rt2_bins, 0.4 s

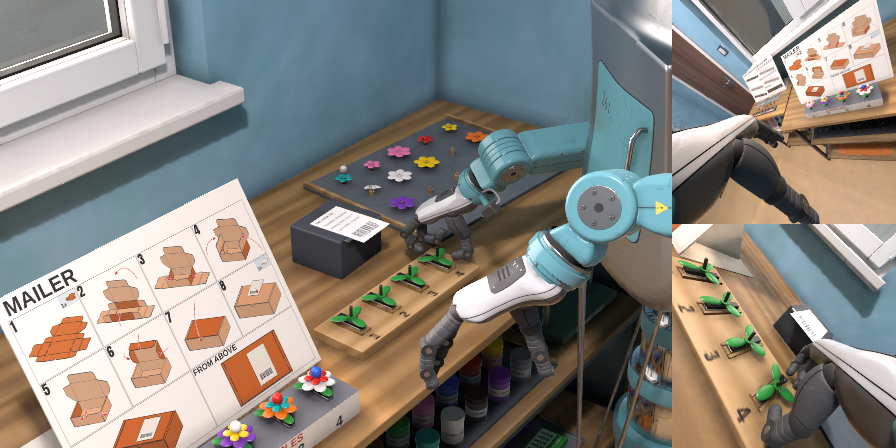R 319 -270 29, 0 0 -100, 88 -48 0, 30, tips 16 15 109, 16 77 108, 6 43 73. L 408 387 293, 0 1 -100, -99 12 0, 96, tips 15 12 123, 21 -106 124, 4 -106 125. Base. Camera 654 1257 971, -9 -87 -49, -99 13 -4

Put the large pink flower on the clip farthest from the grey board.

0 127 126 144 128 128 127 175 129 128 128 128 128 128 128 128 129 128 128 128 128 128 128 0 128 128 128 128 128 128 128 128 128 128 128 128
